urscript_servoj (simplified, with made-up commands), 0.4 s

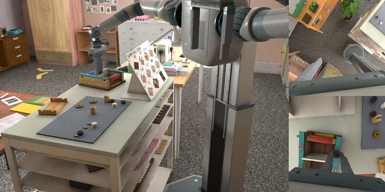R joints 65 94 -89 95 -90 66 -123, 377 -700 121, -1 1 -100, 84 55 0, 26. L joints 123 76 -85 123 -61 115 -125, 384 418 496, 0 0 -100, 0 -100 0, 128. Torso joints 855. Base. Camera 923 1087 698, -41 -83 -38, -89 45 -2
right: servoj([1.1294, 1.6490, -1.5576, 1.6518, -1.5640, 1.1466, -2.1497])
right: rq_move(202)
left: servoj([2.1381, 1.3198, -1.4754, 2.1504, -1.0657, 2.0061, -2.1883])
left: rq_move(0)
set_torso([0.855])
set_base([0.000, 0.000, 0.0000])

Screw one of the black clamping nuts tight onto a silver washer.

right: servoj([1.1193, 1.6434, -1.5667, 1.6431, -1.5633, 1.1273, -2.1530])
right: rq_move(254)
set_base([0.000, 0.000, 0.0002])
